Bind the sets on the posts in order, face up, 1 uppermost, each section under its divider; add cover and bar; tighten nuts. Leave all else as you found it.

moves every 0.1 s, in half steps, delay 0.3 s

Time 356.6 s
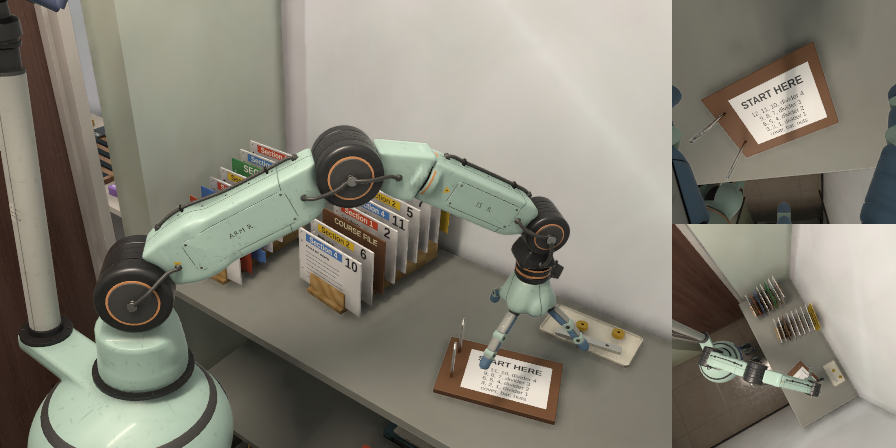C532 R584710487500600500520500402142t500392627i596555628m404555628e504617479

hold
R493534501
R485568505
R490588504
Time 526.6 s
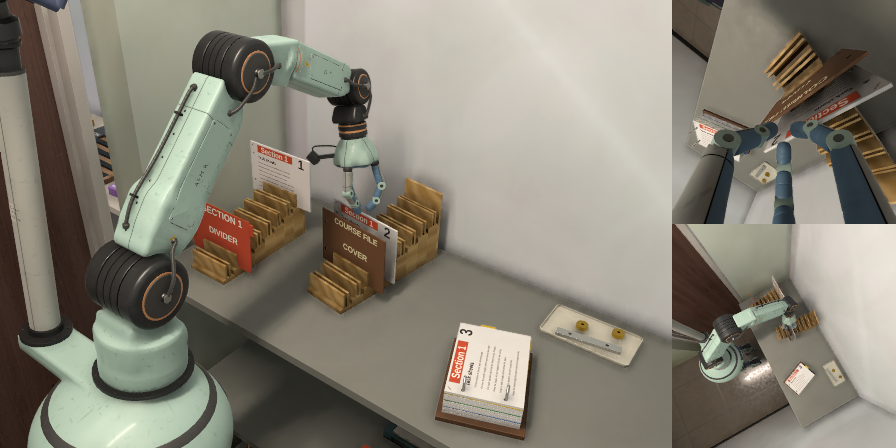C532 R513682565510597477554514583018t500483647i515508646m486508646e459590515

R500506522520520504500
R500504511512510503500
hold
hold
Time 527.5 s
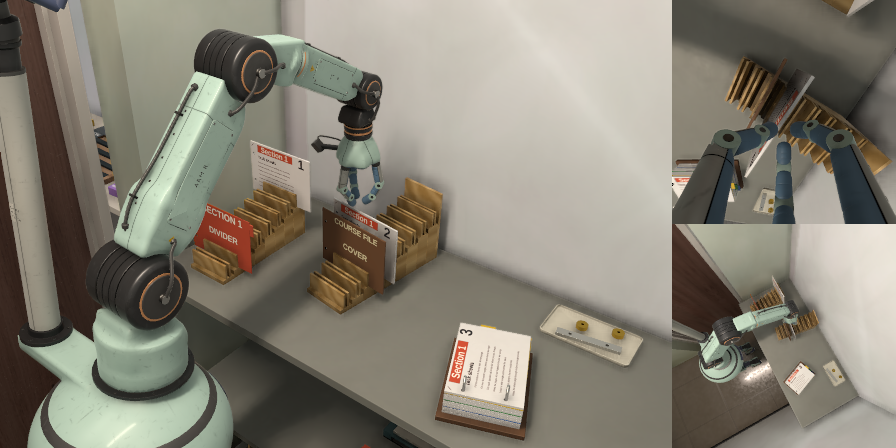C532 R512684575501600501573498569018t500483647i515508646m486508646e460588512

R500532500t500506499i496498500m503498500
hold
R500504500t500505500i496498500m504498500
Rt500504500i496498500m504498500
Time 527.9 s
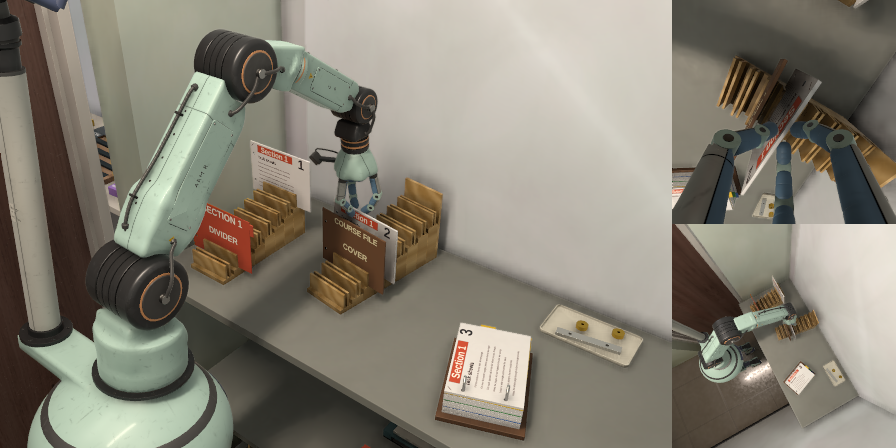C532 R512691575504600504573494568018t500484647i515508646m486508646e460588512

Rt500499500i496498500m499500500
Rt500501499i499499499m502499499
Rt500513493i485491490m516490490
Rt500525484i473484477m529483477
R500496500t500531478i466480467m533480468
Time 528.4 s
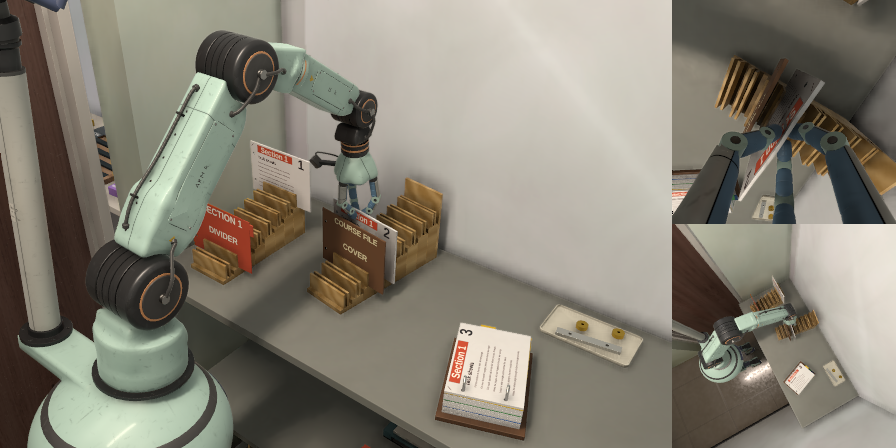C532 R512692575504600504573494568009t500489647i510506647m488507647e461589513

R500480500i469480469m529480472
R499460497t500529479i470479470m527480473
R497440497
R500424496498498499500i471479470
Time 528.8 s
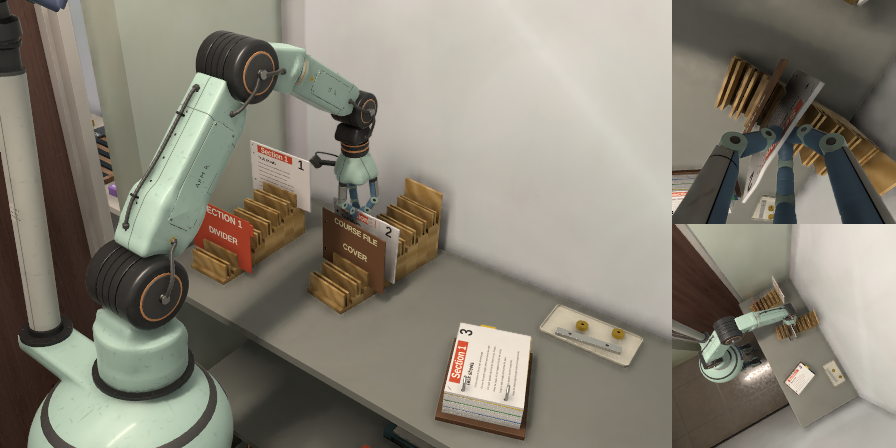C532 R512692575504600504573494568000t500491645i506506644m495506644e461589513

R512402492490492498500
R524386484482484497500
R532380475476476496500
R536388465467470495500i471478471m526479474
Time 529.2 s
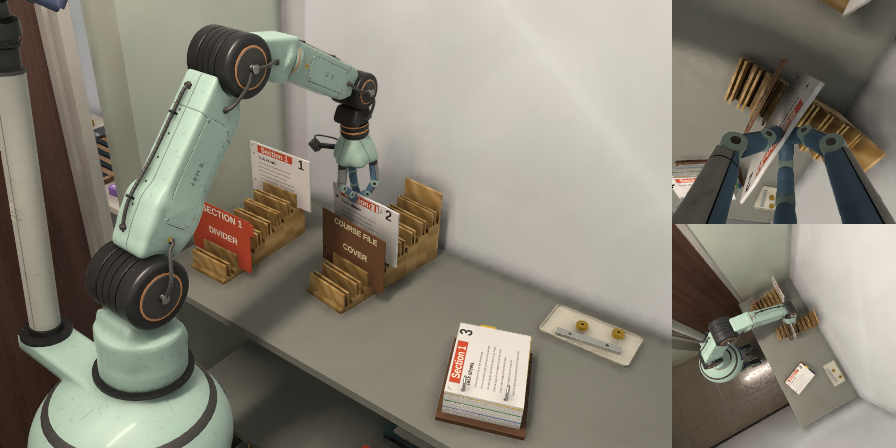C532 R512680574505600504573494568000t500492645i506506644m495506644e458585509

R535414454461466495500
R534440445457464493500
R533468438456466490500
R530492433456466490500i472477470m526478474
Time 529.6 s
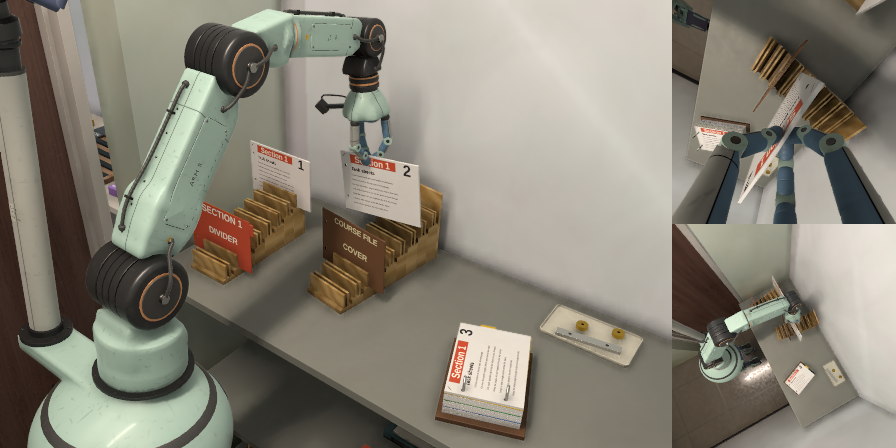C532 R519652567510598485558507581000t500491645i506505644m495506644e458586510

R528512429454466490500
R525530426454466490500
R523544425454466490500
R524554421453468489500i472477471m525478475
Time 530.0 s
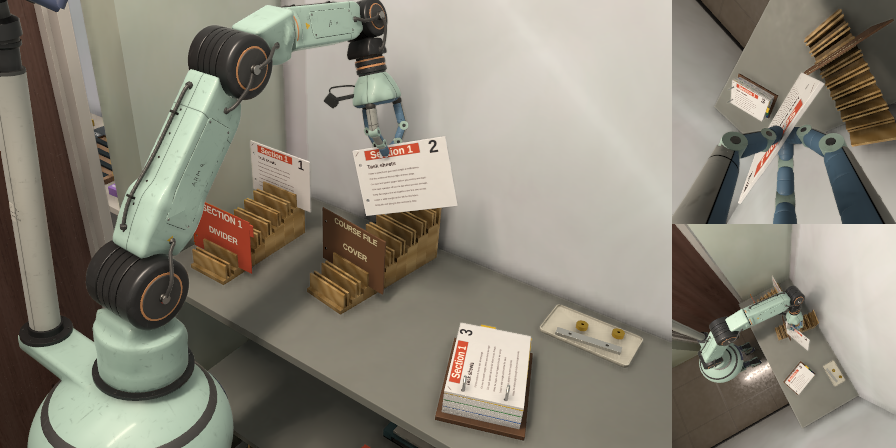C532 R526646554521590463539527588000t500491645i506505644m495506644e458586510

R522564421453468489500
R522570421455468488500
R522570421457468489500
R523574419455466488500t501529478m524478475
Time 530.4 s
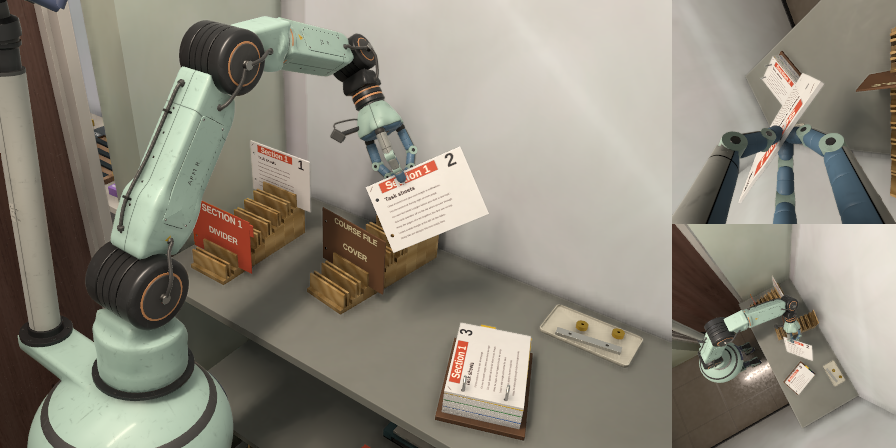C532 R532653537540571442522554581000t500491645i506505644m495505644e456584508

R523576419454466490500
R523576419456468490500
R524570421459468489500t501529478i473477471m523478476
R525570424458468491500
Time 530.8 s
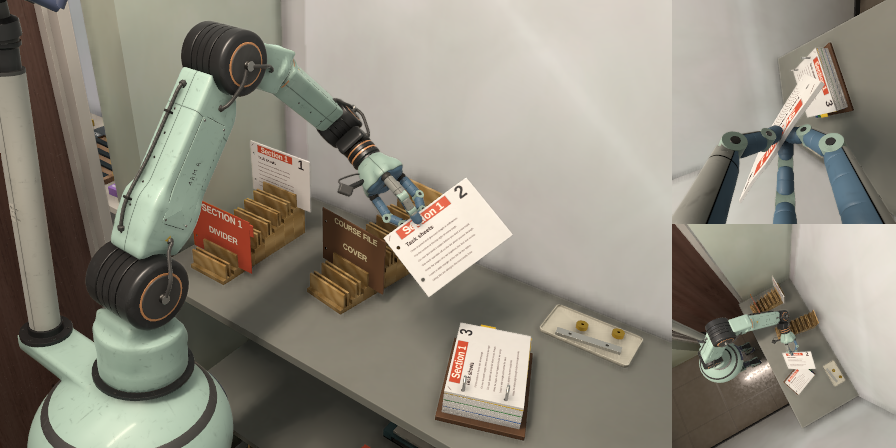C532 R538667519561546435511577563000t500491645i506505644m495505644e457584508

R524566428460468492500
R523560429463470491500
R522556433464472492500
R521554439466474494500t501527480i476478475m519479481
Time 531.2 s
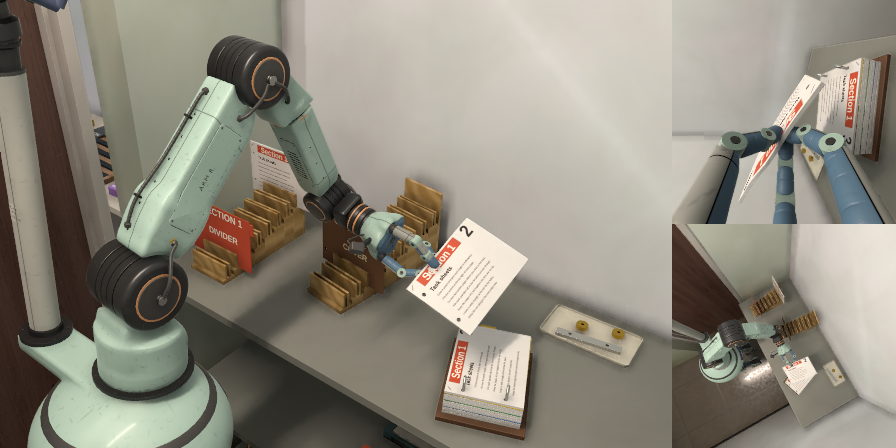C532 R545681502578519441505593537000t500491645i506505644m495505644e467592512

R519548449470476494500t501530477i474476471m522478477
R517542455476480494500t501528480i476477475m519479481
R511538463482484497500t501524484i482480482m513481487
R509534473486488498500t501523485i483480483m512482488
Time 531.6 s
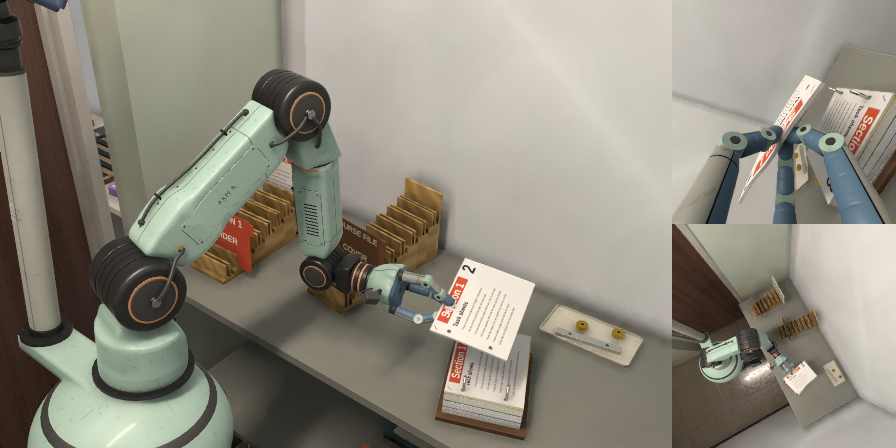C532 R550693489590500457506599512000t500491645i506505644m495505644e484607511

R505530487490494498500m511482489
R502526496t501526482i483481484
R500516500t501527481
hold
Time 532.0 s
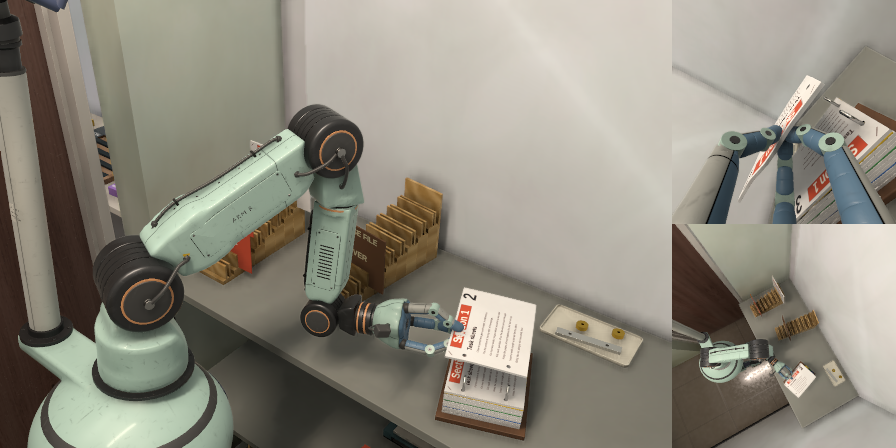C532 R554702481595491469509600497001t500490646i507504644m494505644e497622505

hold
R503514503498500499500t501526482m510482489
R505530509494498500500
R505534509492498499500t501526482i484480484
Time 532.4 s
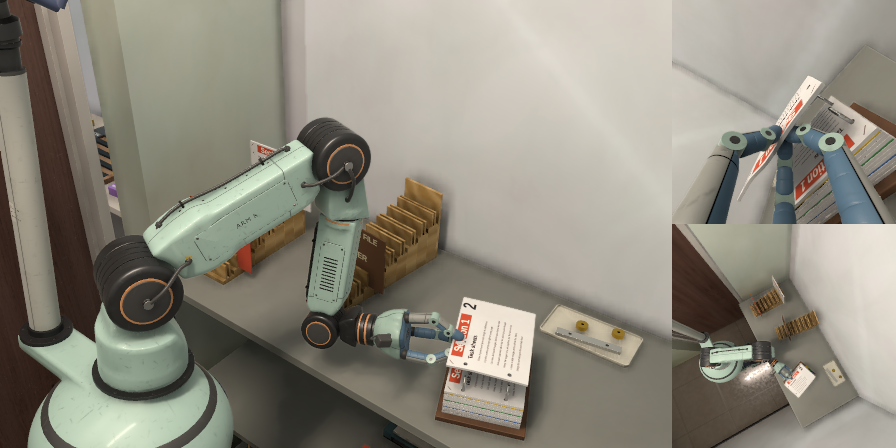C532 R554704481595490470509600497001t500490646i507504645m494505644e498624506

R504528506494498500500
R501524503
R499520502
R500514500
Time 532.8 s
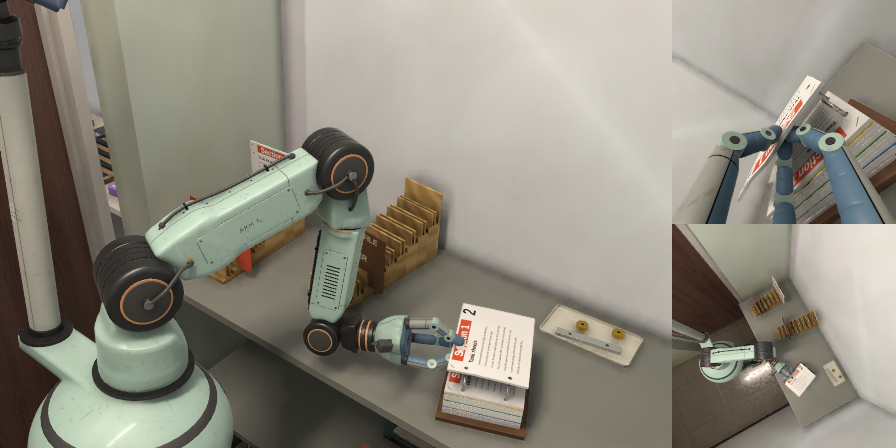C532 R555710482595488471510599492001t500490646i507504645m494505644e501632507

R500508500t501526482m509482490
R500506500t501527482i485480484
R498504499t501527481m508482490
R500504500503500499500t501526482
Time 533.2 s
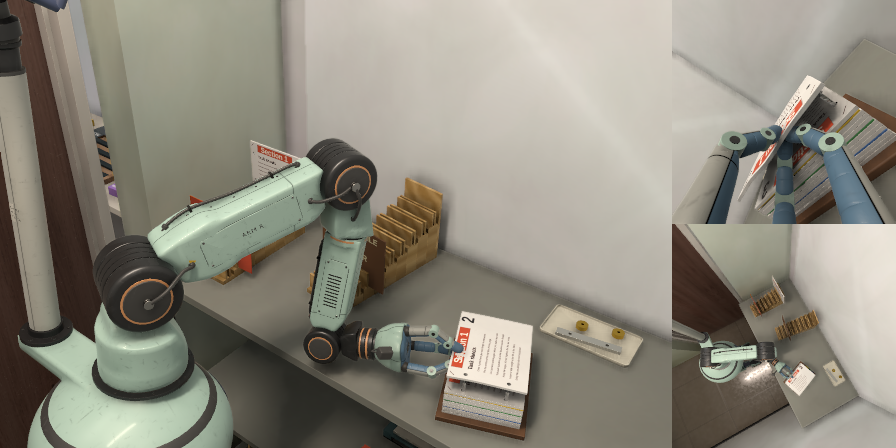C532 R555714483595488472510599492001t500490646i507504645m494505644e502635508

R500504500504500500500
Rt501527481i483479482m510481488
Rt501529478i480477478m514480485
Rt501531476i477476475m517478482
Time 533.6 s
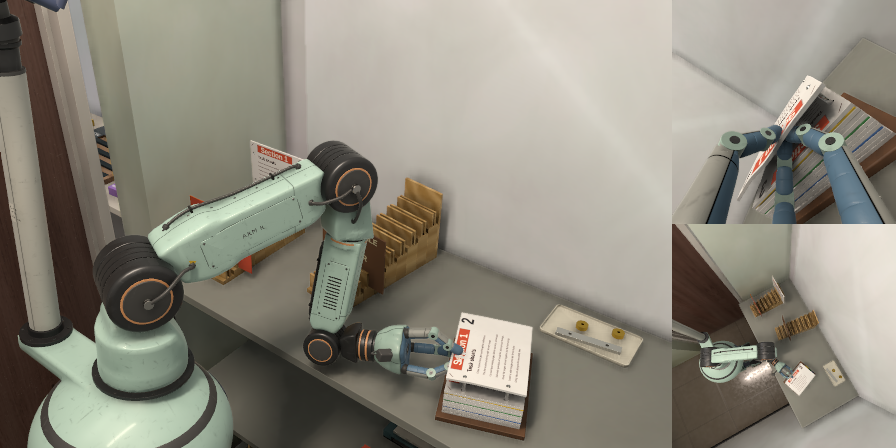C532 R555714483595488471510599492001t500490646i507504644m494504645e502636508

Rt501532476i476476473m518477480
R500500500501500503500t501532475
R500500500502500510500t501532476
R499498502506500518500
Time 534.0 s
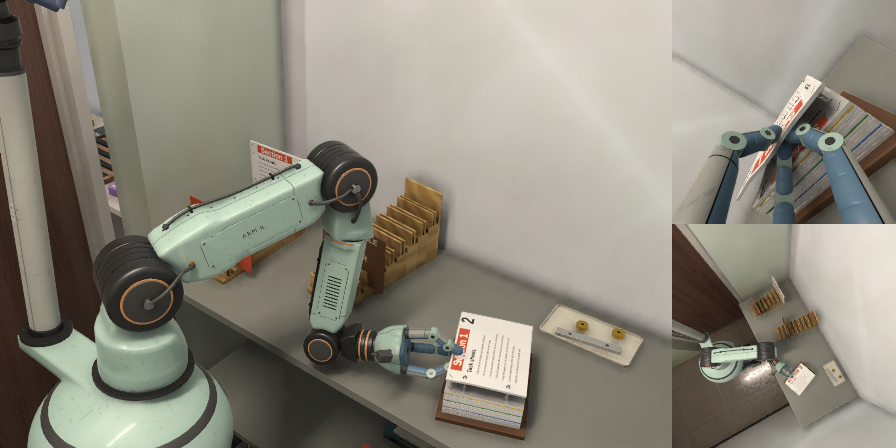C532 R555715483595489471510599494000t500490646i506504644m494504644e502636508

R500496500508500523500t501532475i477476474m518477481
R500494500506500522500t501525483i479483481m516485486
R500496500504500512500t500509495i493493495m505494496
Rt500499500i501500500m499500500
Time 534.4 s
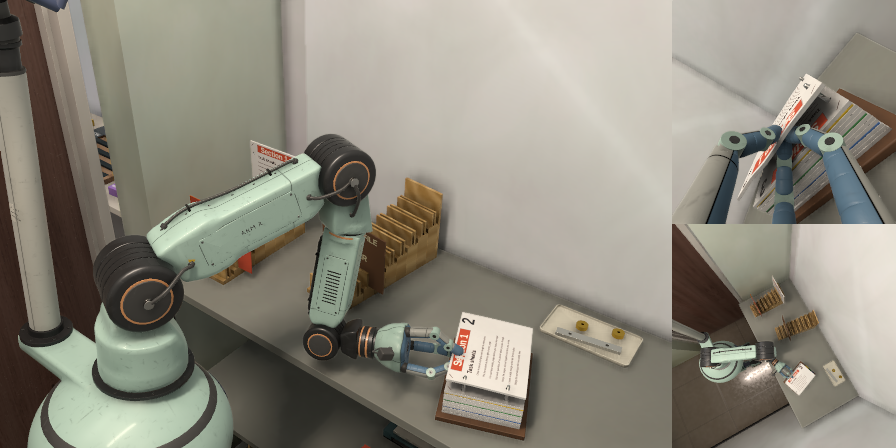C532 R555715483596499471501600497000t500490646i506504644m494504644e499628507

R500500500t500497500i503501500m497501500
Rt500497500i503502500m496502500
Rm497501500
hold
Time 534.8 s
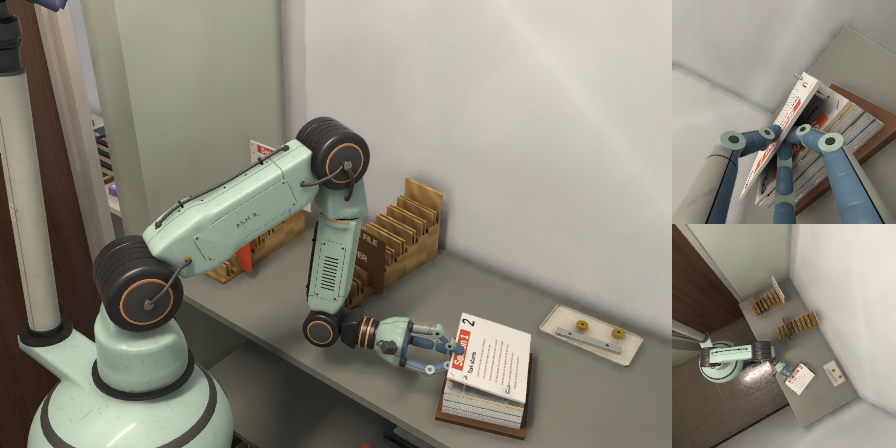C532 R555714483596507471493600499003t500488646i507505645m493505645e498624506

Ri501500500
R499500502
R490500504
R478498506
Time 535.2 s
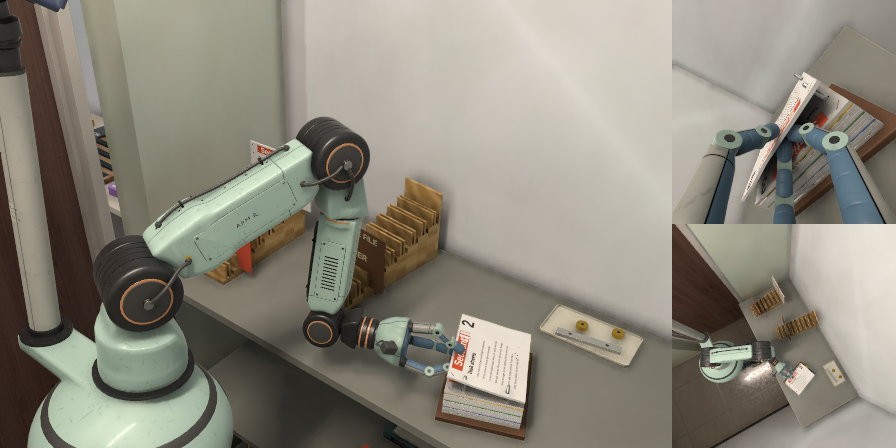C532 R555714483596507471493600499009t500485646i510506645m490506645e498624506

R463492511t500499500i502501501m498501501
R453484519502502501500
R447476532506506502500t500499500i503501501m497501501
R447468545509510504500t500499500i503501501
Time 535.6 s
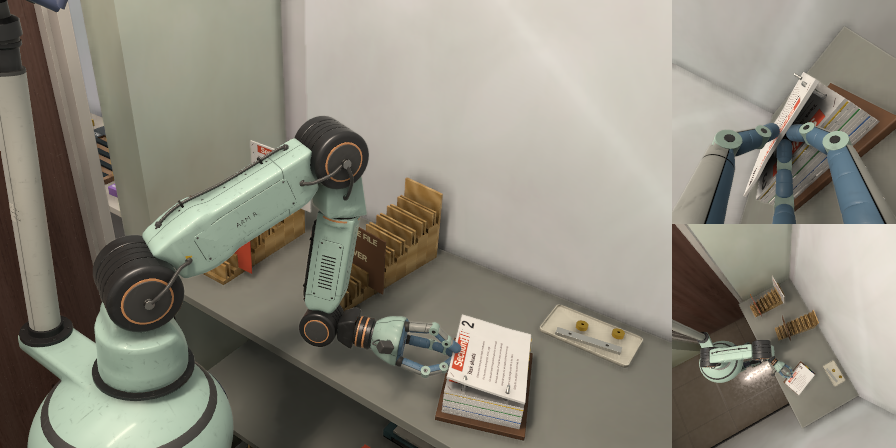C532 R551714484596507471493600499010t500485646i510506645m490507645e496623509

R446460562516516504500t500499500m498501501
R447454575521520507500i502501501m498501501
R444450587527524509500
R445448596531528509500
